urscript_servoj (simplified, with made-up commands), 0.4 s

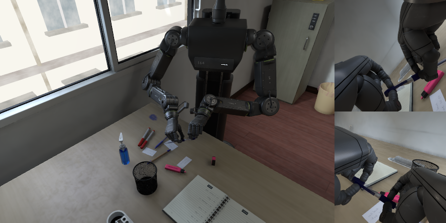R joints 2 31 -30 120 8 -47 63, 476 -88 81, 26 54 -80, 96 -15 22, 0, tips 15 29 90, 16 46 92, 5 37 54, -8 35 48, -18 34 44. L joints 23 17 -68 112 -38 -67 57, 478 -39 107, 63 0 -78, -74 31 -59, 1, tips 15 -29 90, 16 -46 92, 6 -38 54, -9 -36 48, -19 -34 44. Torso joints 712. Camera 1175 62 774, -77 -23 -59, -26 96 -4
right: servoj([0.0332, 0.5348, -0.5216, 2.0963, 0.1409, -0.8201, 1.0994])
right: rq_move(254)
right: set_thumb([0.015, 0.029, 0.090])
right: set_index([0.016, 0.046, 0.092])
right: set_middle([0.005, 0.037, 0.054])
right: set_ring([-0.008, 0.035, 0.048])
right: set_little([-0.018, 0.034, 0.044])
left: servoj([0.4057, 0.3035, -1.1808, 1.9478, -0.6657, -1.1735, 0.9897])
left: rq_move(252)
left: set_thumb([0.015, -0.029, 0.090])
left: set_index([0.016, -0.046, 0.092])
left: set_middle([0.006, -0.038, 0.054])
left: set_ring([-0.009, -0.036, 0.048])
left: set_little([-0.019, -0.034, 0.044])
set_torso([0.712])

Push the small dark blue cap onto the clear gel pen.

right: rq_move(253)
right: set_thumb([0.016, 0.032, 0.089])
right: set_index([0.017, 0.042, 0.090])
right: set_ring([-0.009, 0.036, 0.048])
left: servoj([0.4026, 0.2655, -1.1902, 1.9054, -0.6881, -1.1692, 0.9988])
left: rq_move(255)
left: set_thumb([0.016, -0.033, 0.088])
left: set_index([0.017, -0.042, 0.090])
left: set_little([-0.018, -0.034, 0.044])
